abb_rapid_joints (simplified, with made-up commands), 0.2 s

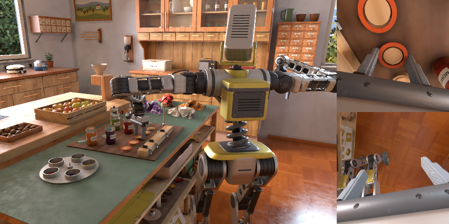R joints 9 87 10 128 -80 107 -140, 295 -360 228, 0 0 -100, 0 -100 0, 110. L joints 90 103 -115 120 77 -69 145, 258 444 32, 0 0 -100, 82 57 0, 56. Torso joints 405. Base. Camera -1090 438 555, 95 -11 -28, -11 -99 1
T_ROB_R: MoveAbsJ [9.0,86.6,10.3,128.2,-80.4,107.2,-140.3], v10, fine, tool0;
T_ROB_R: g_MoveTo 110.0;
T_ROB_L: MoveAbsJ [89.8,102.6,-114.9,120.2,76.6,-68.7,144.8], v10, fine, tool0;
T_ROB_L: g_MoveTo 56.4;
Set_torso [405.1];
Set_base [0.0,0.0,0.0];

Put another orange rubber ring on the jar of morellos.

T_ROB_L: MoveAbsJ [89.7,102.5,-114.9,120.1,76.8,-68.8,144.8], v10, fine, tool0;
T_ROB_L: g_MoveTo 53.5;
Set_base [-0.1,0.0,0.0];
